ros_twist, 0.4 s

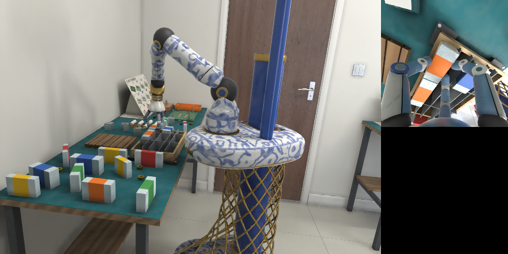R 192 -447 879, 1 -2 -100, -82 57 -2, 38, tips 0 -36 147, 18 13 145, -18 13 145. Base. Camera 732 1012 1342, -44 -85 -28, -89 45 5

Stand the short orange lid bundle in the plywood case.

twist: {linear: {x: -0.001, y: 0.000, z: -0.008}, angular: {x: 0.00, y: 0.00, z: 0.00}}
gripper: {position: 0.023}
thumb: {thumb_x: 0.000, thumb_y: -0.006, thumb_z: 0.002}
index: {index_x: 0.003, index_y: 0.003, index_z: 0.001}
middle: {middle_x: -0.003, middle_y: 0.003, middle_z: 0.001}
cmd_vel: {linear: {x: 0.000, y: 0.000}, angular: {z: 0.000}}
